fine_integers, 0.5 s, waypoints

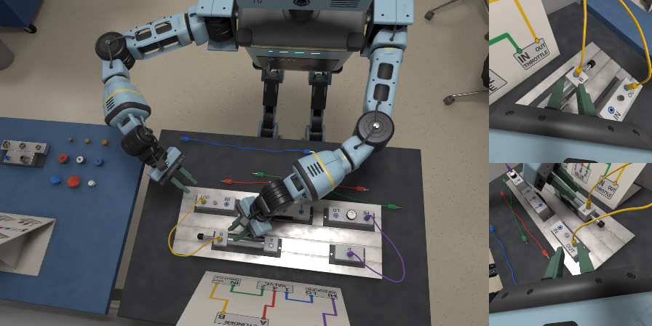R 551 -297 139, 35 63 -69, 88 -48 1, 25. L 675 -140 99, 41 -58 -70, -82 -57 0, 25. Base. Camera 856 5 1154, -36 -13 -92, -13 99 -9
55125,-29709,13931,-22090,-13250,-9547,2482,67453,-14027,9893,23165,-12063,9653,2487,0,0,0

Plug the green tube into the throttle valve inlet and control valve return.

52494,-27928,18220,-24017,-16706,-4175,2482,64164,-5867,12622,23484,-17603,3603,2487,5,-5,-1
